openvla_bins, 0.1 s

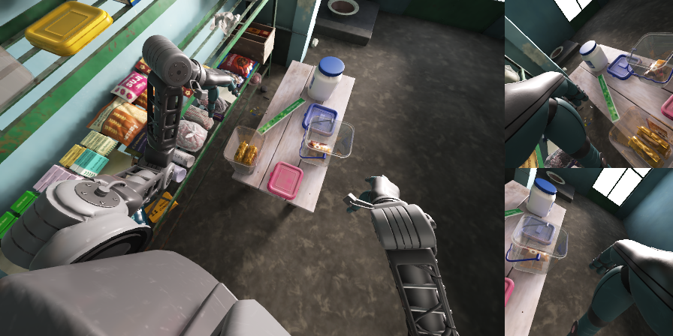R 329 82 512, 5 32 95, 65 -73 21, 96, tips 15 -12 123, 21 106 124, 4 106 125, -13 107 122. L -95 -214 557, 0 36 93, -66 70 -27, 96, tips 15 12 123, 21 -106 124, 4 -106 125, -13 -107 122. Base. Head 41 69. Camera 1419, 0 -36 -93

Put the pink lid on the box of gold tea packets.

128 131 135 128 128 128 255 128 128 128 128 128 128 128 128 128 128 128 128 128 131 135 128 128 128 255 128 128 128 128 128 128 128 128 128 128 128 128 128 128 128 128 128
